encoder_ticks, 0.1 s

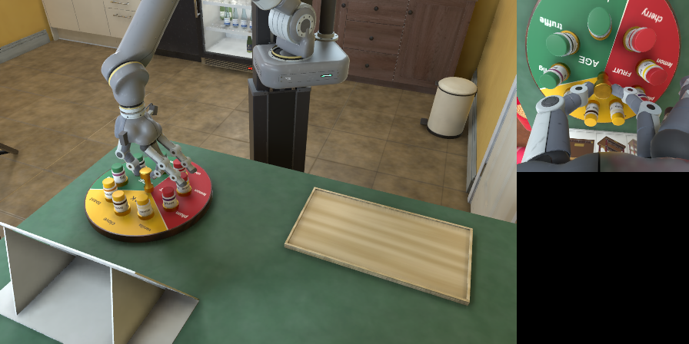R joints 64 43 14 92 -28 54 -119, 416 -482 96, 0 0 -100, 49 87 0, 26, tips 0 -26 175, 30 125 156, 0 23 177, -30 126 155. Torso joints 820. Base. Camera 1351 -338 769, -78 14 -60, 18 98 -1
2776,2535,2213,3096,1729,2667,693,26,0,-26,175,30,125,156,0,23,177,-30,126,155,820,0,0,2048

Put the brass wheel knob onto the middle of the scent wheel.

2724,2529,2141,3098,1797,2657,963,11,0,4,162,30,126,155,0,-20,154,-30,126,156,820,0,0,2048
